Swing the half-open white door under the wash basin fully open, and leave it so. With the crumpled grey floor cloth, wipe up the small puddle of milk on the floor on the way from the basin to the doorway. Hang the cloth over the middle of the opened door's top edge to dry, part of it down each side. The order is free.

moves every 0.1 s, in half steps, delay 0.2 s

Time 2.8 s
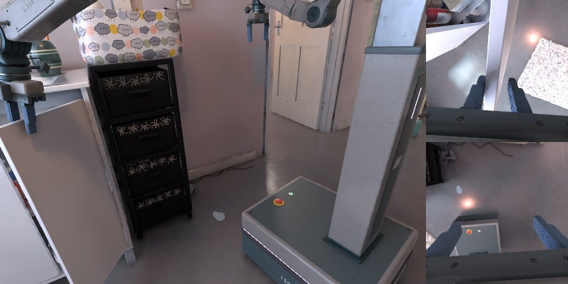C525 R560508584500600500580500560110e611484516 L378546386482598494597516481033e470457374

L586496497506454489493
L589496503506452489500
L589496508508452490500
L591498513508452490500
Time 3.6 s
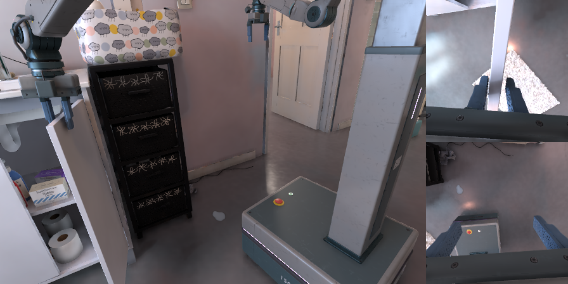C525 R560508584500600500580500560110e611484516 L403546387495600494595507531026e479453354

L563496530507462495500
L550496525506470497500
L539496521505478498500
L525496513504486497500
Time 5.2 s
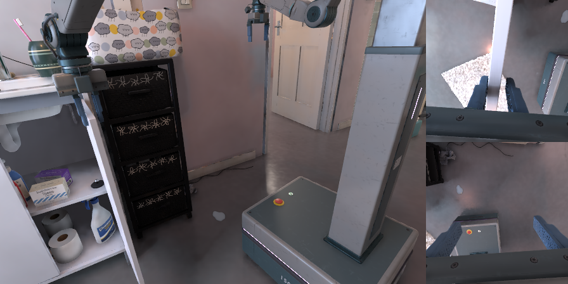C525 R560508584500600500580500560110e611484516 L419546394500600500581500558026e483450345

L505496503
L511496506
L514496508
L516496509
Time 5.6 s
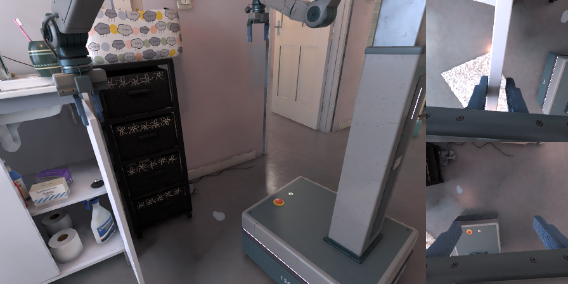C525 R560508584500600500580500560110e611484516 L419545394500600500581500558026e483450345

L515496510
L515496510
L515496510
L515496510
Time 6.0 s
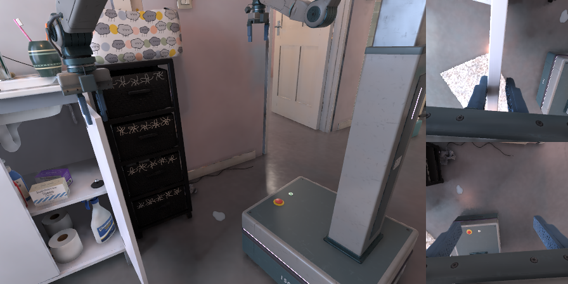C525 R560508584500600500580500560110e611484516 L421545396500600500581500558026e484450345

L515496510
L503496499
hold
hold
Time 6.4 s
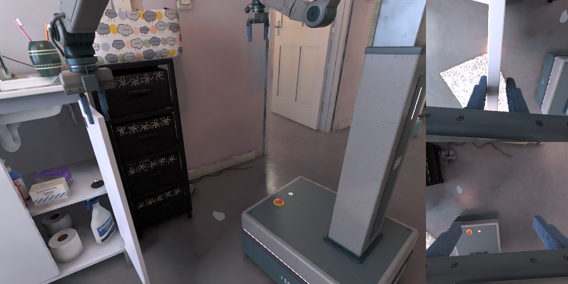C525 R560508584500600500580500560110e611484516 L422545396500600500581500559027e484450344

hold
hold
hold
R515496506505500503500 L502478501500500500533
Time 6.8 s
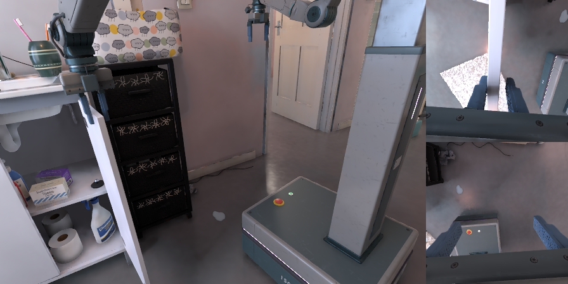C525 R560508584500600500580500560110e612484517 L421545396500600500581500559026e484450345

R531496515510500508500 L502454501
R550494525516500513500 L500418500
R564490533519500515500 L503396506502498501540
R571490537523500517500 L518402537504496505540
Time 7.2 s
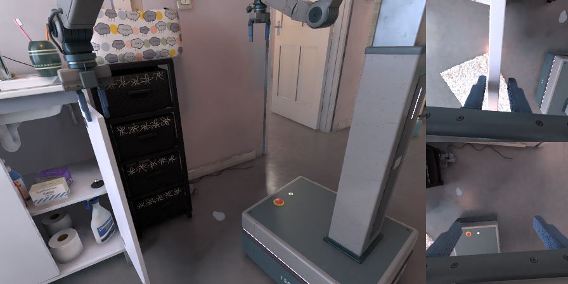C525 R562508585498600503580500560110e613485516 L421542396500600500581500559043e483448344

R571488537523500517500 L537426575506494506522
R562490532521500516500 L551462606508494507500
R550492525516500513500 L556488622510492508500
R533494516 L560504628511492508500
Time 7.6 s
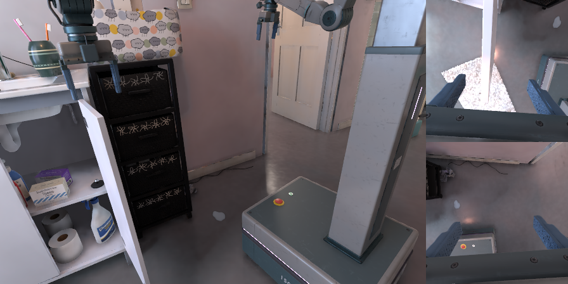C525 R573506591489598515580500560110e628488517 L424528403498600502580501560095e477432339

L560510631510490510500
R507498504504500502500 L560512631510490510500
L559514633510490510500
L559512633510492510500
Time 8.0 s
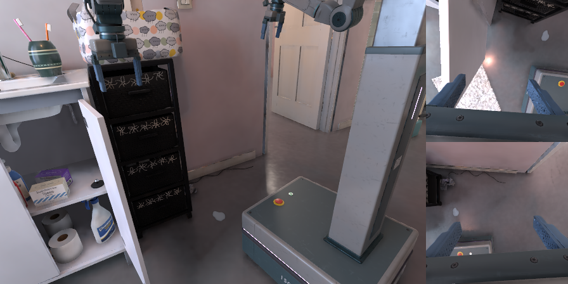C525 R578506594485597520580500560110e638488518 L433529423493600507577501564095e483448344

R503498499 L561512634510492510500
L561512634510492510500
L562512632510490510500
L562512632510490510500
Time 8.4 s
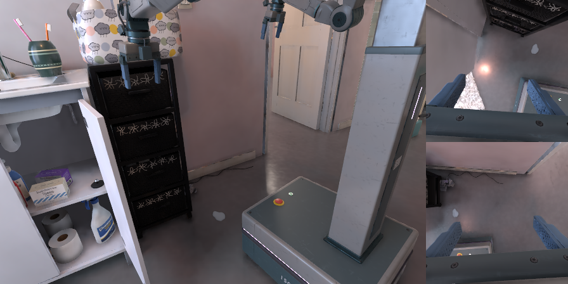C525 R578506594485597521580499560110e639488518 L443531444487598512574501568095e495470358

L562512632510490510500
L562512632510492510500
L562512632510492510500
L560510631510492510500
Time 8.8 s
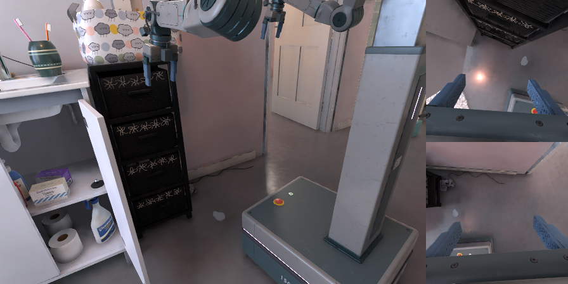C525 R578506594485597521580499560110e639488517 L452534465481597516570502572095e510486378

L560510631510492510500
L560510631510492510500
L561512629510490510500
L560512628509490509500
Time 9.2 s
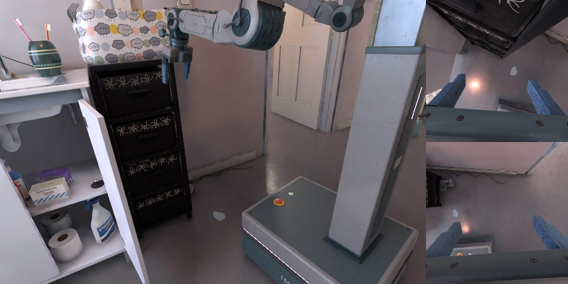C525 R578506594485597521580500560110e639488517 L462536486475595521566501575095e526494399

L560512624509492509500
L551510610510494508500
L542506589508494507500
L527502556
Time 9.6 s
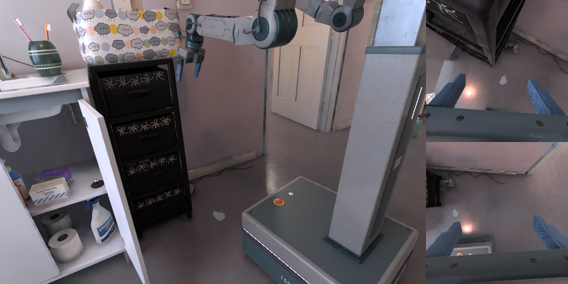C525 R578506594485597521580500560110e639488517 L471539507469592524562501578095e541495419

L514500528
hold
hold
hold
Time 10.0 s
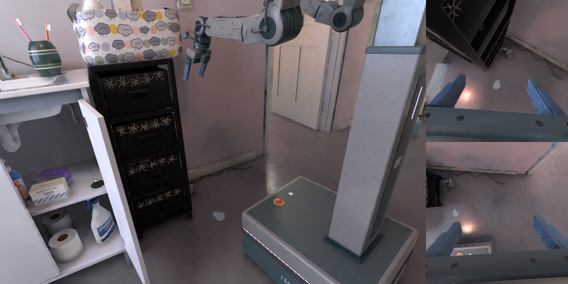C525 R578506594485597521580500560110e639488517 L476540516466591525561500580095e547493429

hold
hold
hold
R501496498 L497498496
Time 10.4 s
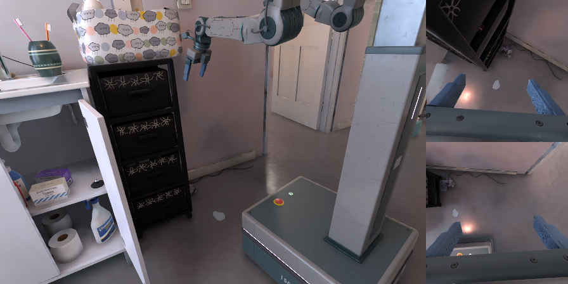C525 R578506594485597521580500560110e639488517 L476540516466591525561500580095e548493429

R502494496
L497500496
hold
hold
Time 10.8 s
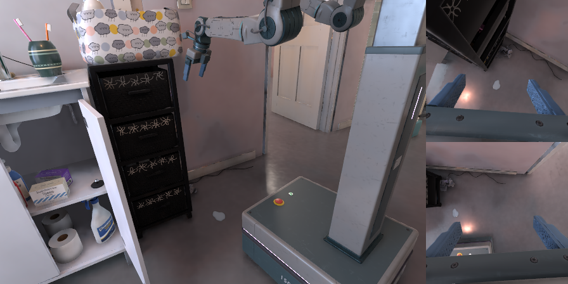C525 R578506594485597521580500560110e639488517 L475540516466591525561500580095e547493429

R499498497
hold
R499500497
R501502498e498504504 L501502498e500506500
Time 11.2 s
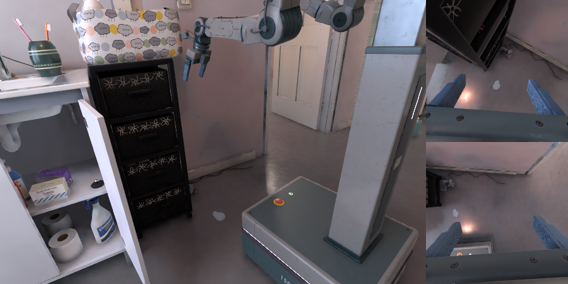C525 R578505594485597521580500560110e639488517 L475540516466591525561500580095e547493429

R501510498e498512504 L501510498e500514500
R501518498e498522504 L501520498e500522500
R499528497e498530504 L501528498e499532502
R499536497e496538503 L501536498e499540502
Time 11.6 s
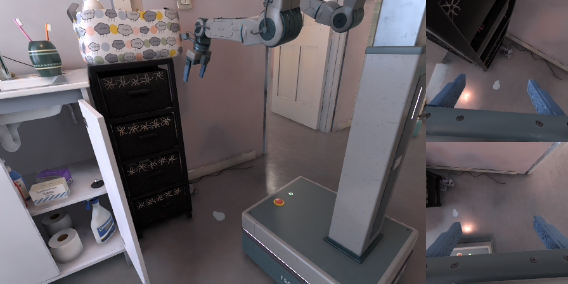C525 R578507594485597521580500560110e639489517 L475541516466591525561500580095e547494429

R499544497e496546503 L499546497e499548502
R501552498e499552502 L499554497e497552501
R501560498e500556500 L499562497e498556499
R501566498e499558497 L501564498e498556499
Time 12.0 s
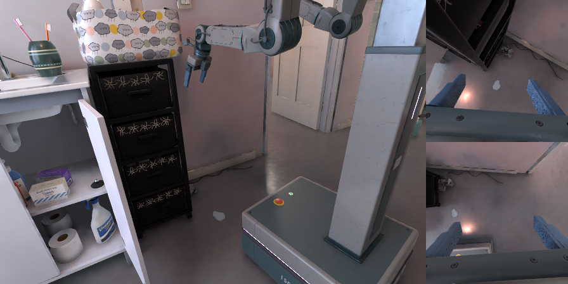C525 R578513594485597521580500560110e639495517 L475548516466591525561500580095e547500429

R501564498e498558499 L501562498e498556499
R499558497e497556501 L501558498e499556502
R499552497e496556503 L501554498e499556502
R499550497e498556504 L501552498e499556502
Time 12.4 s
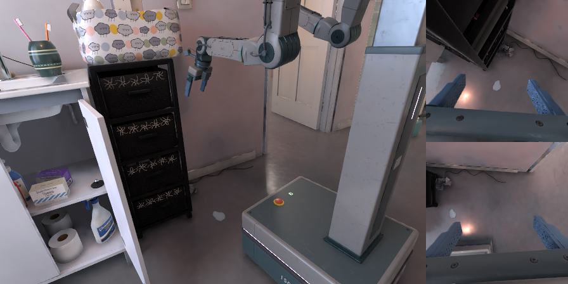C525 R578524594485597521580500560110e639504517 L475558516466591525561500580095e547509429

R501552498e498556504 L501552498e499556502
R501554498e499556502 L498554499e497556501
R501556498e499556502 L498556499e497556501
R499554497e499556502 L498554499e497556501
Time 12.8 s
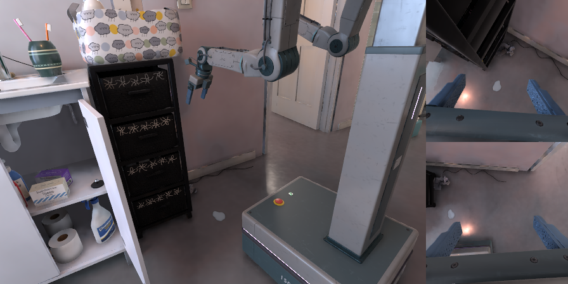C525 R578533594485597521580500560110e639513517 L475567516466591525561500580095e547518429

R499554497e497556501 L501556498e500556500
R499552497e496556503 L501554498e500556500
R501552498e498556504 L501554498e500556500
R501552498e498556504 L501552498e499556502
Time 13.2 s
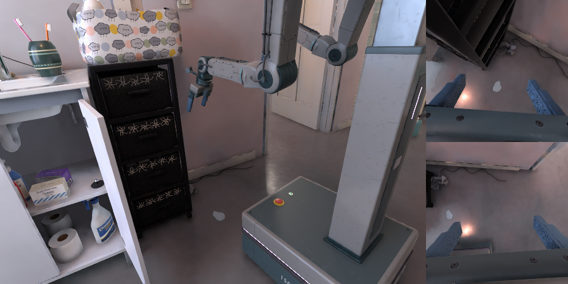C525 R578542594485597521580500560110e639522517 L475576516466591525561500580095e547527429

R501554498e499556502 L501554498e499556502
R501554498e499556502 L501554498e499556502
R501554498e498556504 L501554498e499556502
R501552498e498556504 L500552500e499556502
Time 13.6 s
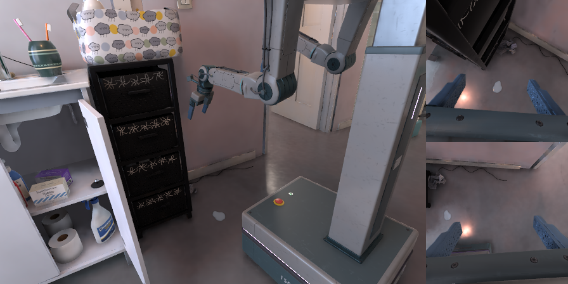C525 R578551594485597521580500560110e639531517 L475585516466591525561500580095e547536429

R499554497e496556503 L500556500e497556501
R498554499e496556503 L498554499e497556501
R498554499e496556503 L499554497e498556499
R501552498e498556504 L499552497e500556500
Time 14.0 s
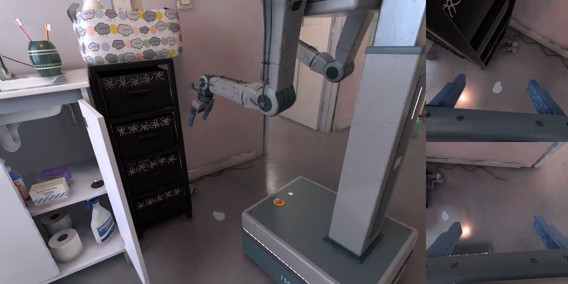C525 R578560594485597521580500560110e639540517 L475594516466591525561500580095e547545429

R501552498e499556502 L501554498e500556500
R501552498e499556502 L501554498e499556502
R501554498e499556502 L501554498e499556502
R501556498e499556502 L500556500e499556502
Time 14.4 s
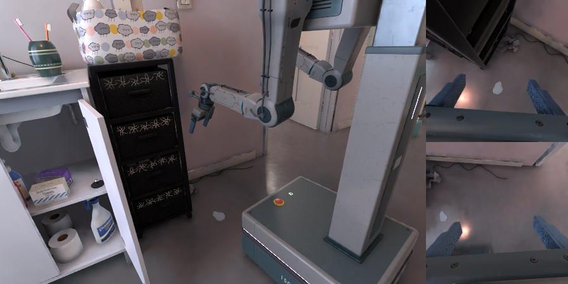C525 R578569594485597521580500560110e639549517 L475603516466591525561500580095e547554429

R501552498e499556502 L500552500e499556502
R499552497e498556504 L500552500e499556502
R499554497e497556501 L501554498e500556500
R498554499e497556501 L501554498e500556500
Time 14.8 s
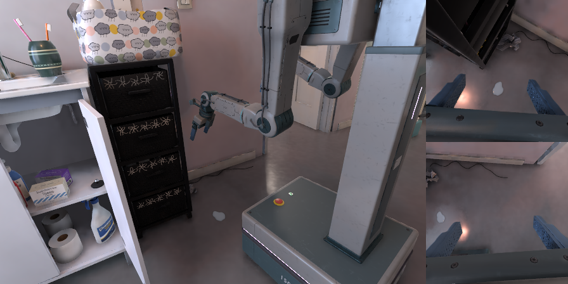C525 R578578594485597521580500560110e639558517 L475612516466591525561500580095e547563429

R500554500e499556502 L501556498e498556499
R501554498e499556502 L500556500e498556499
R501552498e499556502 L500554500e499556502
R501552498e499556502 L498552499e499556502
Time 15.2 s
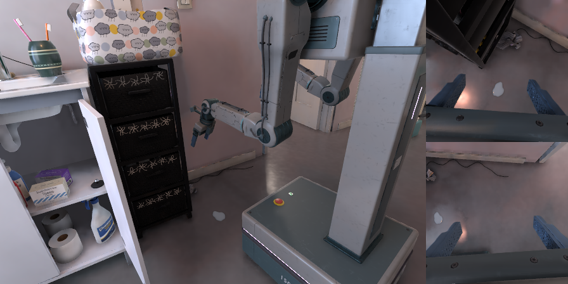C525 R578587594485597521580500560110e639567517 L475621516466591525561500580095e547572429

R501552498e499556502 L499552497e500556500
R500554500e499556502 L499554497e500556500
R499552497e498556504 L501552498e500556500
R499546497e497554505 L500546500e499556502
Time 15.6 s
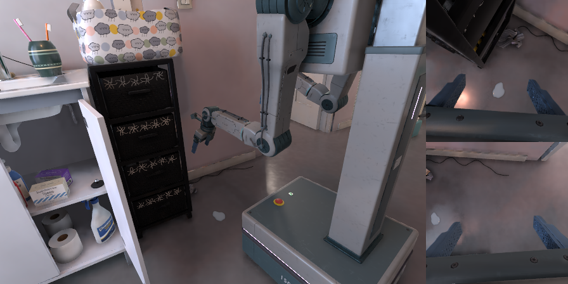C525 R578596594485597521580500560110e639576517 L475630516466591525561500580095e547581429

R499538497e496550507 L500538500e501552503
R500528500e497540505 L500528500e501542503
R500520500e497526505 L501520498e500528500
L501512498
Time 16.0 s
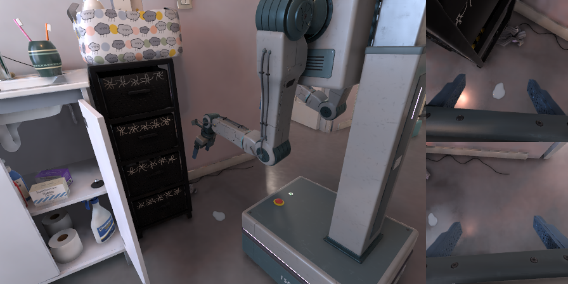C525 R578603594485597521580500560110e639585517 L475638516466591525561500580095e547590429

hold
hold
hold
hold
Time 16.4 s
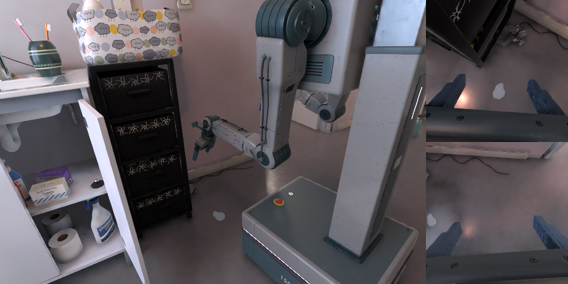C525 R578605594485597521580500560110e639588518 L475640516466591525561500580095e547593429

L490498515
L479498534
L464498562
L454498584
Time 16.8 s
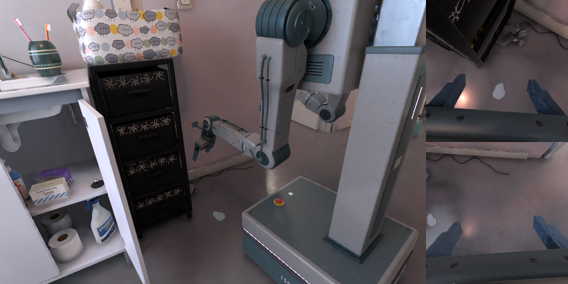C525 R578605594485597521580500560110e639588518 L475640517466591525561500580095e547593429

L443498599
L439496608
L437496611
L436496613
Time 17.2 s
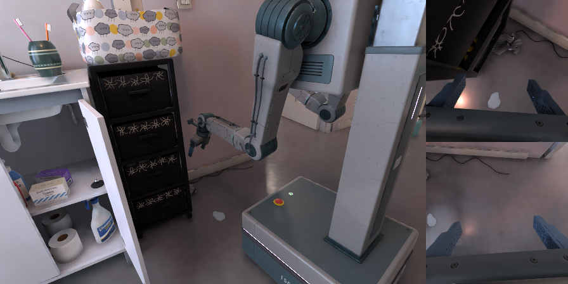C525 R578605594485597521580500560110e639588518 L467640530466591525561500580095e539590440

L439496608
L442496603
L451496585
L462496566
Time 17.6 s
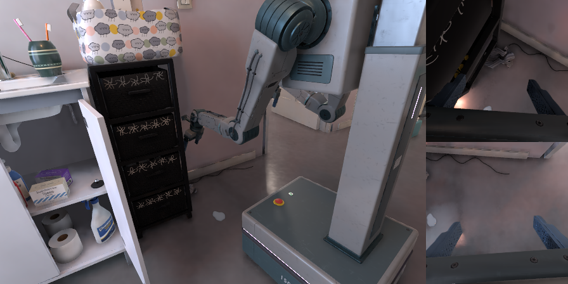C525 R578605594485597521580500560110e639588517 L457640548466591525561500580095e525581456

L477496538
hold
L497496505
hold
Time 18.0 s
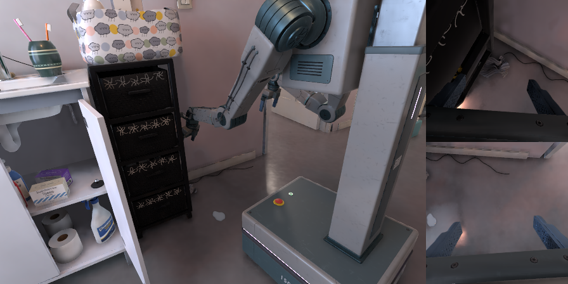C525 R578605594485597521580500560110e639588517 L451640559466591525560500580095e515570468

hold
hold
hold
hold
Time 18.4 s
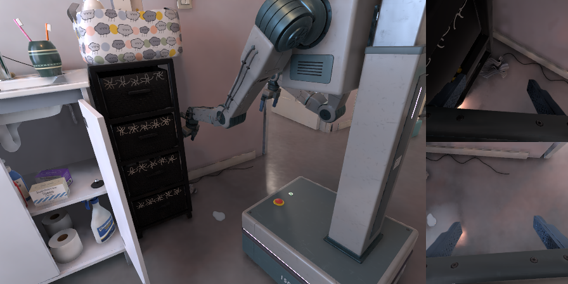C525 R578605594485597521580500560110e639588517 L451640559466591525561500580095e514569469

L500496500
hold
hold
hold
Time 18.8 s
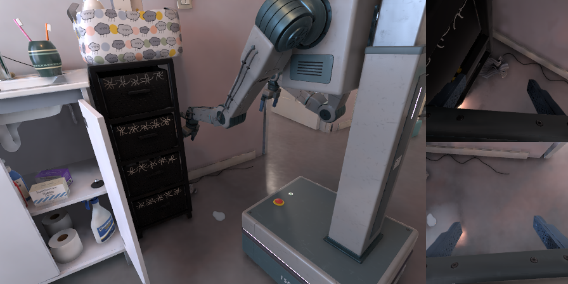C525 R578605594485597521580500560110e639588517 L451640559466591525561500580095e514569469

L500498500
R501500498 L500502500
R501508498e499510502 L500508500e499510502
R501516498e499520502 L501516498e500520500
